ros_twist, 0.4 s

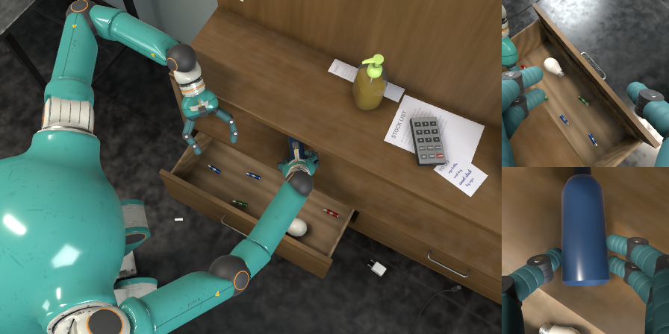R 685 209 333, 19 62 -76, 98 -11 16, 39, tips 0 -29 146, 12 27 147, -12 27 147. L 454 214 536, 16 -63 -76, -99 -13 -10, 79, tips 0 49 145, 12 -47 147, -12 -47 147. Camera 454 -391 1737, 6 40 -92, 98 -21 -3

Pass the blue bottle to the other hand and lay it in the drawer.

right_twist: {linear: {x: -0.011, y: -0.009, z: 0.035}, angular: {x: 0.00, y: 0.00, z: 0.01}}
right_gripper: {position: 0.022}
right_thumb: {thumb_x: 0.000, thumb_y: 0.048, thumb_z: -0.022}
right_index: {index_x: 0.000, index_y: -0.036, index_z: -0.014}
right_middle: {middle_x: 0.000, middle_y: -0.037, middle_z: -0.014}
left_twist: {linear: {x: 0.000, y: 0.000, z: 0.000}, angular: {x: 0.00, y: 0.00, z: 0.00}}
left_gripper: {position: 0.079}
left_thumb: {thumb_x: 0.000, thumb_y: 0.000, thumb_z: 0.000}
left_index: {index_x: 0.000, index_y: 0.000, index_z: 0.000}
left_middle: {middle_x: 0.000, middle_y: 0.000, middle_z: 0.000}
